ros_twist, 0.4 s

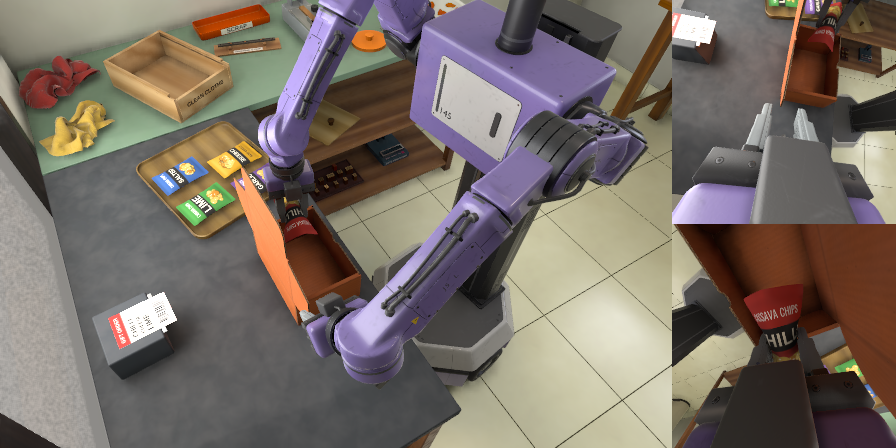R 485 -140 131, 3 6 -100, 93 -37 1, 37. L 610 127 211, -9 -69 -72, -99 13 0, 34. Base. Camera 821 450 934, -38 -49 -78, -79 61 0

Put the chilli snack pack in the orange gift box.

right_twist: {linear: {x: 0.026, y: 0.101, z: -0.018}, angular: {x: 0.01, y: 0.00, z: 0.40}}
right_gripper: {position: 0.037}
left_twist: {linear: {x: 0.000, y: 0.000, z: 0.000}, angular: {x: 0.00, y: 0.00, z: 0.00}}
left_gripper: {position: 0.034}
cmd_vel: {linear: {x: 0.000, y: 0.000}, angular: {z: 0.000}}
